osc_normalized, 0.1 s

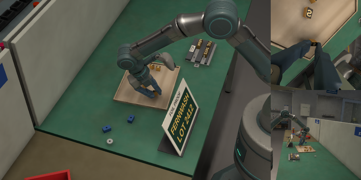R 512 -124 41, -46 -14 -88, -84 -26 48, 16. Base. Camera 547 1064 1225, 3 -71 -70, -100 -2 -3

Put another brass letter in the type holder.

[-0.021, -0.032, 0.071, 0.000, -0.003, -0.027, 0.79, 0.000, 0.000, 0.000]
